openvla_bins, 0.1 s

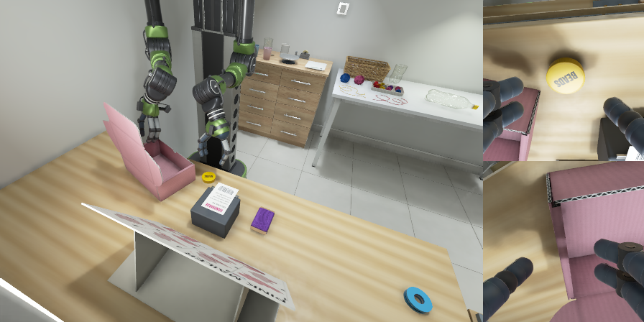R -377 -100 873, -24 90 35, 73 41 -54, 52, tips 0 -35 145, 12 34 146, -12 34 147. L -108 -17 826, -22 86 47, 83 42 -37, 68, tips 0 44 146, 12 -42 147, -12 -42 147. Base. Camera 619, 7 -76 -64

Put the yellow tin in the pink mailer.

128 127 129 128 128 128 107 128 128 128 128 128 128 128 128 128 128 128 128 128 128 128 139 128 128 128 128 128 128 128 128 128 128 128 128
